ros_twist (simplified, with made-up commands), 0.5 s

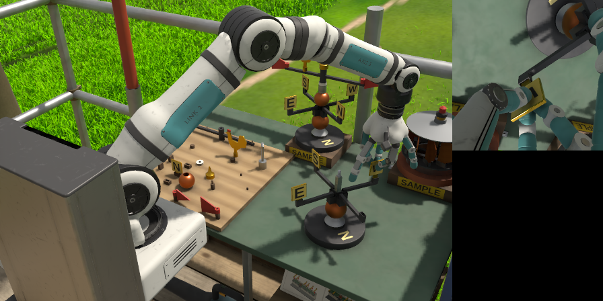R 627 -309 179, -2 7 -100, 60 80 5, 2, tips 0 -7 146, 89 -29 145, 6 8 146, -6 8 148, -89 -29 145. Base. Camera -421 -590 901, 68 49 -54, 56 -83 -5

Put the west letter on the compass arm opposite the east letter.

twist: {linear: {x: 0.000, y: 0.000, z: -0.018}, angular: {x: 0.00, y: 0.00, z: 0.00}}
gripper: {position: 0.000}
thumb: {thumb_x: 0.000, thumb_y: 0.000, thumb_z: 0.000}
index: {index_x: 0.000, index_y: 0.000, index_z: 0.000}
middle: {middle_x: 0.000, middle_y: 0.000, middle_z: 0.000}
ring: {ring_x: 0.000, ring_y: 0.000, ring_z: 0.000}
little: {little_x: 0.000, little_y: 0.000, little_z: 0.000}
cmd_vel: {linear: {x: 0.000, y: 0.000}, angular: {z: 0.000}}
